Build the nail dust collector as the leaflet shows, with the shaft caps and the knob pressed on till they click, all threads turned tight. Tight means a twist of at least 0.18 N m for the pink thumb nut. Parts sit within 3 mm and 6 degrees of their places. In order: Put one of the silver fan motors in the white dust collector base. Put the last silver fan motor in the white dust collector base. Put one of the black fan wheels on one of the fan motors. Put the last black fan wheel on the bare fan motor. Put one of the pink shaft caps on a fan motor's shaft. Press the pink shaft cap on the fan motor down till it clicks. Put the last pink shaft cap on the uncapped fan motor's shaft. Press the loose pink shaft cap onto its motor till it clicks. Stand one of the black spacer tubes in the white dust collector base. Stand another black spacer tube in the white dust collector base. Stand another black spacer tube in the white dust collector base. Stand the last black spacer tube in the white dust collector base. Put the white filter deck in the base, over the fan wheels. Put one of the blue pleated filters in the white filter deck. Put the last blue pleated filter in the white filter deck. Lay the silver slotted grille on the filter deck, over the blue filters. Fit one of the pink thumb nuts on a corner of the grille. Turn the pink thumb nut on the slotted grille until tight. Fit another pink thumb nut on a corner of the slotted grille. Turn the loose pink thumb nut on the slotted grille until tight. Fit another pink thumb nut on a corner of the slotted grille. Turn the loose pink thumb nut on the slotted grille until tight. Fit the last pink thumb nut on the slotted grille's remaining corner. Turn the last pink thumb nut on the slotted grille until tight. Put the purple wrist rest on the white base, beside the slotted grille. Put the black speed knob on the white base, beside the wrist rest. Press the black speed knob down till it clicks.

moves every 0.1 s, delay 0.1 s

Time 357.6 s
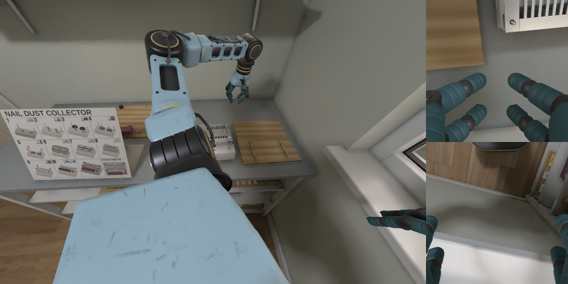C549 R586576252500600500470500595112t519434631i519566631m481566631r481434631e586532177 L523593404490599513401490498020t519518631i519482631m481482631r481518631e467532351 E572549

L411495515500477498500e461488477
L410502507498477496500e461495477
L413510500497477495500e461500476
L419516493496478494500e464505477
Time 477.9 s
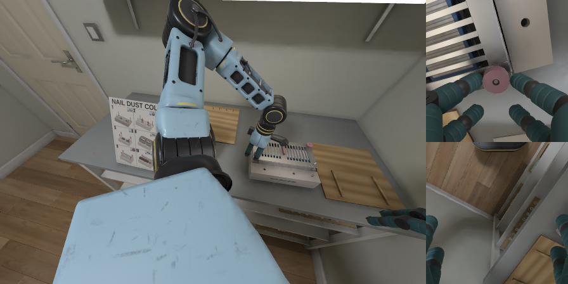C549 R586576253500600500470500595112t519434631i519566631m481566631r481434631e586532177 L540619340492600503460500408024t518519631i519479631m481479631r481519631e484519349 E572549

Lt500498499i500504499m500502499r500497499
L499499499t500495498i500510497m500508498r500492497
Lt500491496i500516494m500513495r500487494
Lt500490496i500518493m500513495r500486494
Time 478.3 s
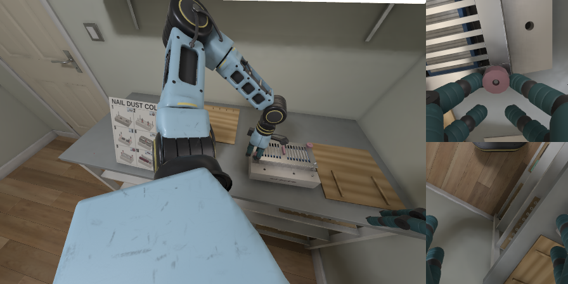C549 R586576253500600500470500595112t519434631i519566631m481566631r481434631e586532177 L541620340492600503463500407022t518518631i519480631m481484630r481515630e484519349 E572549

Lt500489496m500510496r500489496
Li500517494r500494499
Lt500491497i500515495m500501500r500499500
Lt500495499i500510497m500496502r500504502
Lt500496499i500508498m500495502r500506502
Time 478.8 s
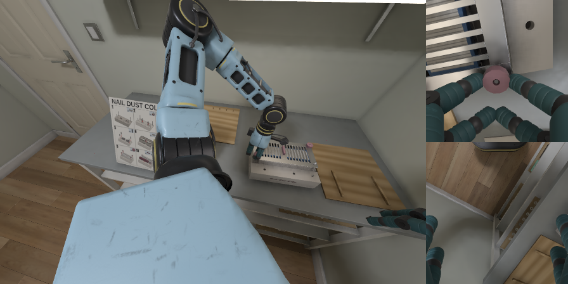C549 R586576253500600500470500595112t519434631i519566631m481566631r481434631e586532177 L540620340492600503463500407020t518517630i519481631m481492627r481506627e484519349 E572549

Lm500495502
Li500508498
L500499500500513500500
L502499503500536500500
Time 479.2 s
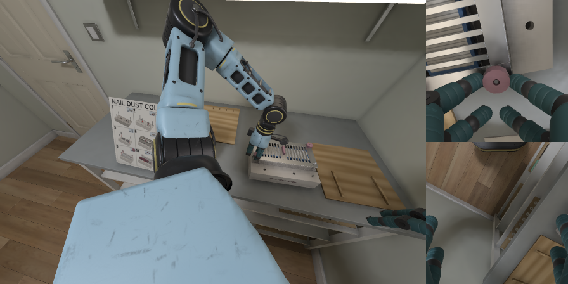C549 R586576253500600500470500595112t519434631i519566631m481566631r481434631e586532177 L541620340492600503460500408021t518518631i519480631m481487629r481511628e484519349 E572549

L504499506500557500500e496507504
L507499506500570500500t500495499i500510497m500501500r500499500e496508504
L508499505501574500500t500494498i500511496m500503499r500497499e496508504
L510499502501576500500t500493498i500513496m500505498r500496499e496509504
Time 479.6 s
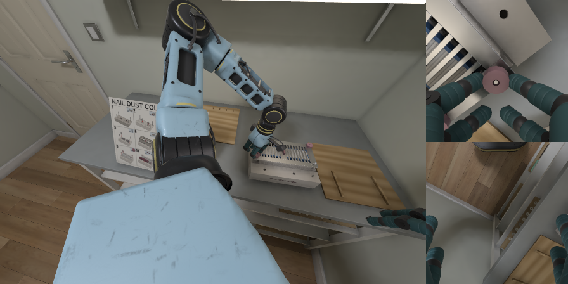C549 R586576253500600500470500595112t519434631i519566631m481566631r481434631e586532177 L543620343496600507410500456020t518517631i519481631m481487629r481510628e482522350 E572549

L510499500500576500500i500514495m500505498r500495498e495510504
L510499498500576500500t500492497i500515495m500505498r500495498e495511504
L510499495500576500500e494511505
L509499492500577500500t500493498i500513496m500501500r500499500e495511505
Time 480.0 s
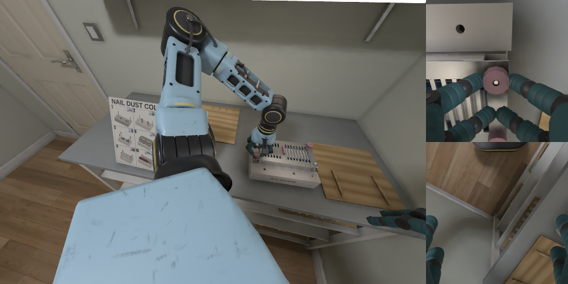C549 R586576253500600500470500595112t519434631i519566631m481566631r481434631e586532177 L546619343502600508405500530019t518517630i519481631m481492627r481506627e481524351 E572549

L508499490500577500500i500512496m500499500r500501500e495512505
L505499489500576500500t500494499i500511497m500498501r500502501e495512504
L503499487500576500500i500510497r500502501e494512504
L501499487500576500500t500494498i500509497m500498501r500502501e495512504
